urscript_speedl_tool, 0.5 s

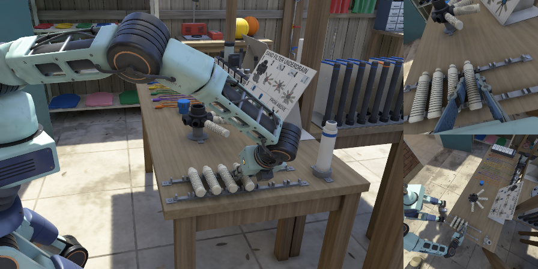R 129 504 820, -18 71 68, 97 1 24, 26. Base. Camera 534, 1 42 91, 100 -2 0

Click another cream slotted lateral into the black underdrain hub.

speedl(in_tool([0.140, -0.045, -0.026, -0.11, 0.11, 0.09]), a=5)
rq_move(254)
set_base([0.000, 0.000, 0.000])
